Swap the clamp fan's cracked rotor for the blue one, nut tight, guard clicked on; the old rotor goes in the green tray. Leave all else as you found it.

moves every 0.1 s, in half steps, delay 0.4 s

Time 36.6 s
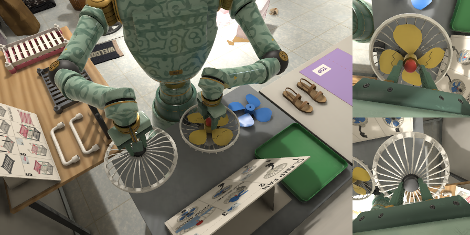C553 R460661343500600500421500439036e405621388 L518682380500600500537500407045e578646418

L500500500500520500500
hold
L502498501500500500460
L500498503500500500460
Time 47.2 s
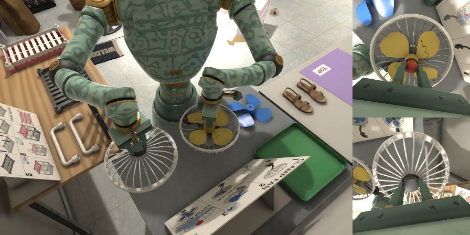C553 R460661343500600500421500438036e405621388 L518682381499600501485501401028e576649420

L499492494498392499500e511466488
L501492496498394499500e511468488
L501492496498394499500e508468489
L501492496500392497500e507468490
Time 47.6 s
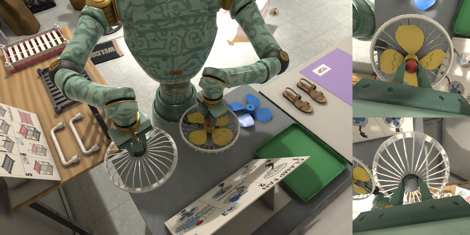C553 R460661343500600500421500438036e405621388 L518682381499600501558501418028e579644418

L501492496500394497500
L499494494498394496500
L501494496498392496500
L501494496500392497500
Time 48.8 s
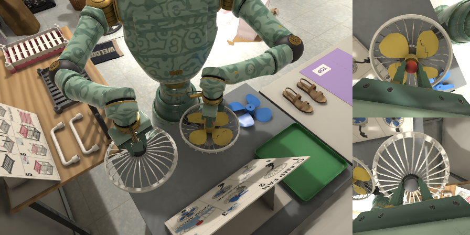C553 R460661343500600500421500438036e405621388 L518682381499600500516500599028e584628414

L501494496500394500500
L501494496498392499500
L501494496498394499500
L501494496500394500500
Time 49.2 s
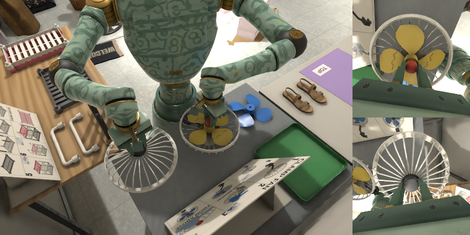C553 R460661343500600500421500439036e405621388 L518682381500600500441500580028e584622412

L501494496498392499500
L501494496500392497500e495476496
L501494496500394497500
L501494496500394497500
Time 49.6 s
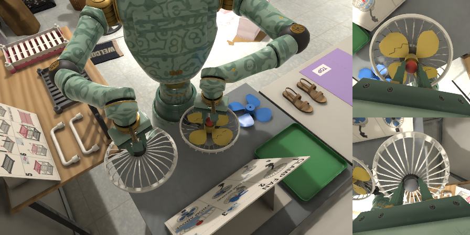C553 R460661343500600500421500438036e405621388 L518682381500600500401500515028e584617411

L501494496500402497500
L501494496500418497500
L501496496498442499500
L501498496497472500500
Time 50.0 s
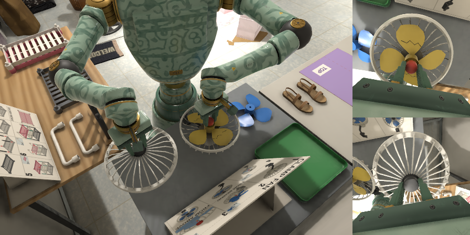C553 R460661343500600500421500438036e405621388 L518682381499600500420500440028e583612411

hold
hold
L501478498
L504458501
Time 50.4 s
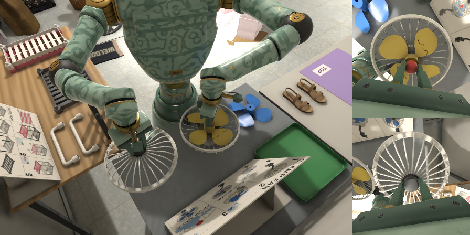C553 R460661343500600500421500438036e405621388 L518681381500600501468501405028e582607410

L533460506498512499500
L563474511500526500500
L582488510502534501500
L588496512501536498500
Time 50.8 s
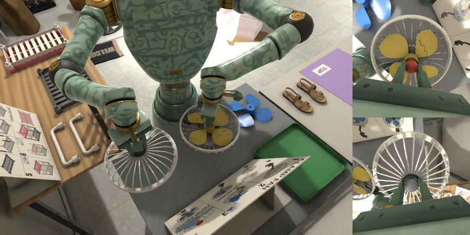C553 R460661343500600500421500438036e405621388 L518680381500600500471500404028e582606410

L588500512501536498500
L588500512500536500500
L589500513500538500500
L589500513501538498500
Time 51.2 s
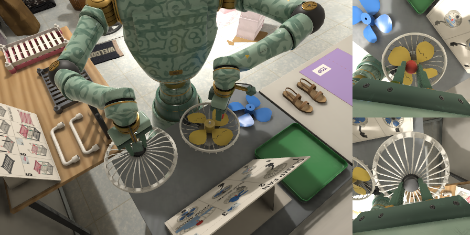C553 R460661343500600500421500438036e405621388 L530674382499600500456499410028e592603417

L585502512501536498500
L579510510500536500500
L567530509500538500500
L551550507500536500500
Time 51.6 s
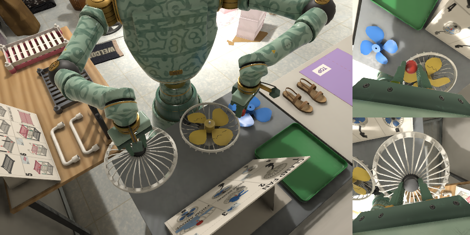C553 R460661343500600500421500439036e405621388 L549674384499600500433499426028e605606430

L531574505498536499500
L513594502498534499500
L504604501500534500500
L502604501500532500500
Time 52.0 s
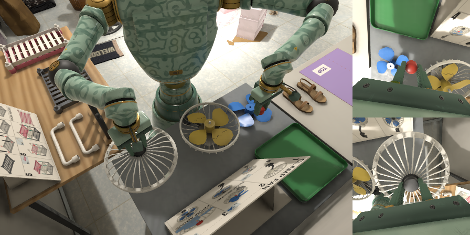C553 R460661343500600500421500438036e405621388 L566677387499600500415499448028e613610441

L499596502497528500500
L499582502497524500500
L499558502498516499500
L497538500498510499500
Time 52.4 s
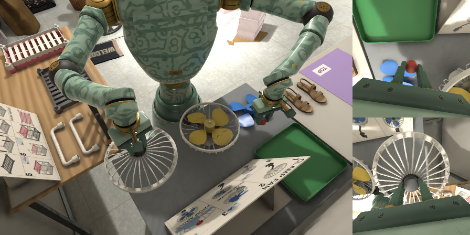C553 R460661343500600500421500438036e405621388 L571696387500600501404500472028e613619442

L497526500
L497518500499500502521
L499510502
hold
